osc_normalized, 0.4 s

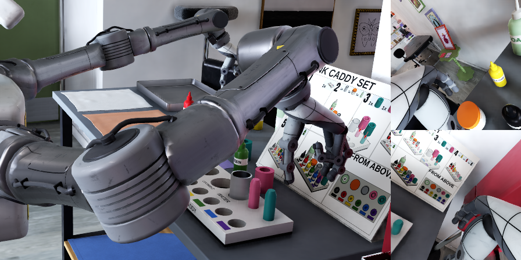R 528 -429 173, 0 0 -100, 100 -9 0, 62, tips 12 12 134, 26 90 135, 7 89 135, -11 43 71. L 875 393 100, 0 1 -100, -94 34 0, 73, tips 11 -7 134, 26 -96 135, 6 -97 135, -11 -44 71. Base. Camera -56 -1136 525, 44 85 -31, 90 -44 6

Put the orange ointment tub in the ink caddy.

[-0.001, 0.003, 0.001, 0.000, 0.000, 0.000, -0.19, 0.000, 0.000, 0.000, 0.000, 0.000, 0.000, 0.000, 0.000, 0.000, 0.000, 0.000, 0.000, -0.010, -0.005, -0.184, -0.008, 0.003, 0.001, -0.40, 0.000, 0.051, -0.001, 0.003, -0.018, 0.000, 0.000, -0.009, 0.003, 0.000, 0.003, 0.011, 0.000, 0.000, 0.000]
